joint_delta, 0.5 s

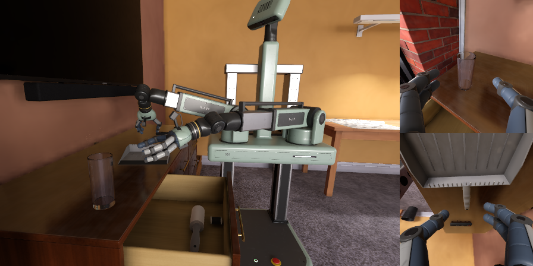R joints 74 103 35 -37 -106 -1, 32 -613 122, -59 -7 -81, 12 -99 0, 63, tips 0 -41 146, 12 39 146, -12 39 146. L joints -53 91 148 30 -21 59, 499 -490 155, 43 -85 -29, -89 -45 0, 98, tips 0 58 145, 12 -57 146, -12 -57 147. Torso joints 457. Camera 1099 -296 336, -98 -5 -20, -5 100 2

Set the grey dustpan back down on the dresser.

done
